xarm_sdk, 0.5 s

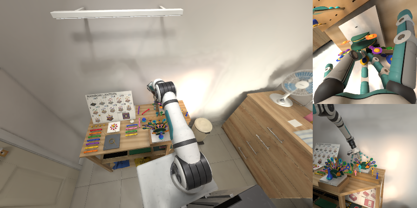R 732 -144 112, -3 -41 -91, 100 3 -4, 2, tips 0 -6 147, 102 -33 138, 7 8 148, -6 8 149, -102 -33 138. Base. Camera 19 161 938, 63 -22 -74, -32 -95 0
arm.set_servo_cartesian([731.7, -144.0, 112.3, -177.4, 24.4, 92.9])
arm.set_gripper_position(11)
arm.move_thumb(0.0, -6.1, 146.8)
arm.move_index(101.6, -32.8, 138.4)
arm.move_middle(6.9, 8.2, 147.5)
arm.move_ring(-6.2, 8.1, 148.5)
arm.move_little(-101.6, -33.2, 138.1)
base.move(0.0, 0.0, 0.0)

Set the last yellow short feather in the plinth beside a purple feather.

arm.set_servo_cartesian([731.3, -148.2, 104.8, -177.4, 24.4, 92.9])
arm.set_gripper_position(0)
arm.move_thumb(0.0, -2.0, 144.5)
arm.move_index(101.5, -32.7, 138.5)
arm.move_middle(1.5, 4.2, 144.7)
arm.move_ring(-1.4, 3.7, 145.4)
arm.move_little(-101.5, -33.1, 138.1)
